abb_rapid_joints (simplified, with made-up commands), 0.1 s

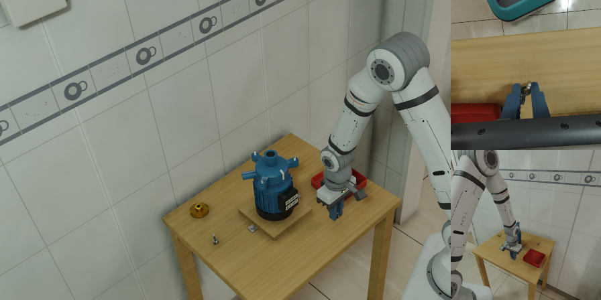R joints 19 31 131 0 17 0, 425 -123 41, 0 0 -100, 32 95 0, 14. Torso joints 475. Base. Camera 43 847 1210, 46 -60 -65, -85 -52 -11
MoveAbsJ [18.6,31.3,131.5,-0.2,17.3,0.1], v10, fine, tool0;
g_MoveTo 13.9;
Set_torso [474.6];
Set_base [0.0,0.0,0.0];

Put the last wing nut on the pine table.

MoveAbsJ [18.6,35.2,131.2,-0.3,13.5,0.2], v200, fine, tool0;
g_MoveTo 0.0;
